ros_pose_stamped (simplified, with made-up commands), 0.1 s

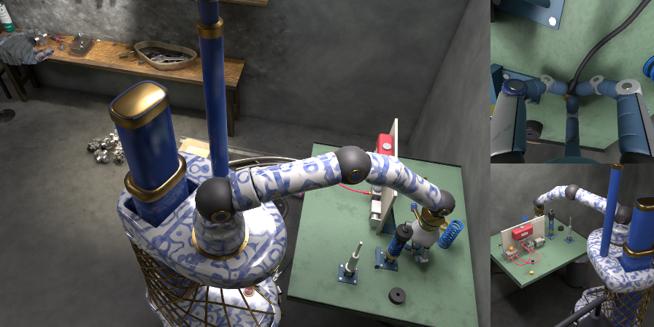R 516 399 682, 2 -5 -100, 98 22 1, 12, tips 0 -15 132, 12 7 132, -11 7 132. Base. Camera 485 -452 1923, -38 51 -77, 80 60 0
pose: {position: {x: 0.5161, y: 0.3990, z: 0.6821}, orientation: {x: 0.626, y: 0.780, z: -0.014, w: 0.025}}
gripper: {position: 0.0121}
thumb: {thumb_x: 0.0000, thumb_y: -0.0153, thumb_z: 0.1321}
index: {index_x: 0.0119, index_y: 0.0071, index_z: 0.1317}
middle: {middle_x: -0.0110, middle_y: 0.0067, middle_z: 0.1322}
base: {forward: 0.0000, left: 0.0000, turn_left: 0.000}

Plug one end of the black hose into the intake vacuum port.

pose: {position: {x: 0.5162, y: 0.3997, z: 0.6892}, orientation: {x: 0.626, y: 0.779, z: -0.014, w: 0.025}}
gripper: {position: 0.0073}
thumb: {thumb_x: 0.0000, thumb_y: -0.0132, thumb_z: 0.1306}
index: {index_x: 0.0116, index_y: 0.0059, index_z: 0.1317}
middle: {middle_x: -0.0095, middle_y: 0.0037, middle_z: 0.1312}
